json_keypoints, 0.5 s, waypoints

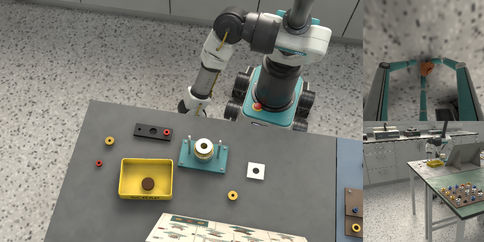R 392 -73 24, 0 0 -100, -57 -82 0, 49, tips 0 -29 200, 29 15 200, -28 15 200. Base. Camera 1141 -25 2065, -46 -17 -87, -33 94 -1
{"arm": {"points": [391.3, -73.2, 144.1, 411.4, -44.2, 24.2, 372.0, -101.2, 23.9], "thumb": [0.0, -28.8, 199.9], "index": [28.7, 15.2, 200.4], "middle": [-28.1, 15.1, 200.2]}, "base": [0.0, 0.0, 0.000]}

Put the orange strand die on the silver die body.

{"arm": {"points": [386.6, -80.2, 143.6, 404.9, -53.7, 24.9, 374.5, -97.7, 22.5], "thumb": [0.0, -29.3, 200.1], "index": [18.1, 14.7, 198.5], "middle": [-20.7, 15.0, 199.2]}}
